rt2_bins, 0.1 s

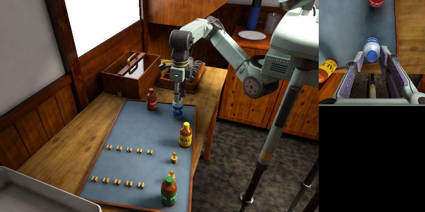R 501 236 122, 0 0 -100, 22 -98 0, 36. Base. Camera 120 952 665, 45 -67 -59, -83 -55 -1

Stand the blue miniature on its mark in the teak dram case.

0 128 128 128 128 128 128 180 128 128 128
